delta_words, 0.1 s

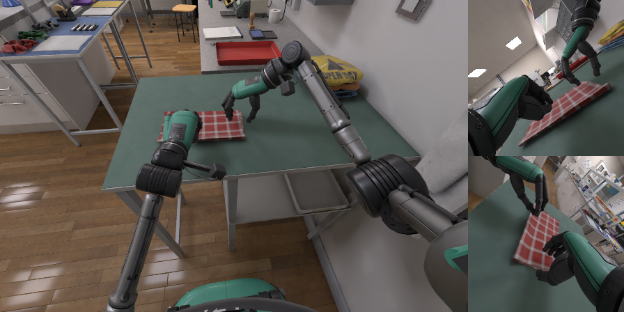R 23 376 461, -11 99 1, -99 -11 11, 42, tips 15 18 124, 21 75 125, 4 75 125, -13 76 121, -28 78 109. L -97 358 390, 6 71 71, -5 71 -70, 0, tips 15 -42 123, 22 -51 126, 4 -50 125, -13 -51 122, -28 -53 109. Base. Head -8 45. Camera 1313, 1 77 63, 100 -1 0

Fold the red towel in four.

R down 3 away 1 tipright 1 close 1t500500500i500499500m500500500r500500500l500499500 L right 1 down 5 away 2 tipaway 0t501497499i500503499m500501499r500501500l500500500 B500500500
